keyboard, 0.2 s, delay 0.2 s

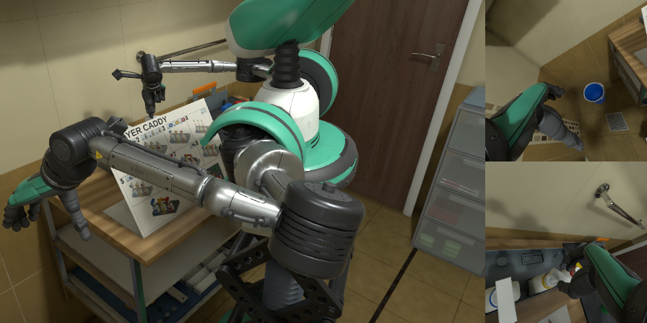R -298 596 1300, 1 100 1, -18 0 98, 24, tips 14 27 124, 25 64 125, 6 68 125, -10 43 56, -22 42 51. L -299 462 531, 1 100 0, 94 -1 -35, 96, tips 15 12 123, 21 -106 124, 4 -106 125, -12 -107 122, -28 -104 102. Base. Camera 797, 2 52 86, 100 -4 0

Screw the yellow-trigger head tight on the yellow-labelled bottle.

R> s1 q24 z9 ring 0 -3 4 little 1 0 3
